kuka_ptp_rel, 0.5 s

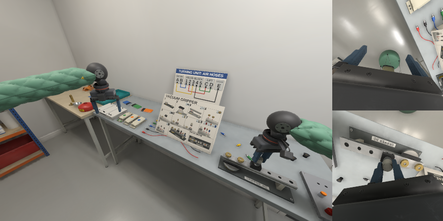R joints -49 74 54 142 87 -101 -131, 406 -493 123, 0 0 -100, 18 98 0, 26. L joints 99 49 -86 107 -82 98 -121, 743 217 259, 0 0 -100, 0 -100 0, 110. Torso joints 637. Base. Camera 149 -17 572, 86 -14 -50, -16 -99 0

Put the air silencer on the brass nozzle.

R: PTP_REL {A1 0.61, A2 -0.38, A3 -1.34, A4 -0.03, A5 -0.84, A6 0.18, A7 -0.22}
R: GRIP(0.0)
L: PTP_REL {A1 -0.01, A2 -0.06, A3 -0.02, A4 -0.06, A5 -0.01, A6 0.00, A7 0.00}
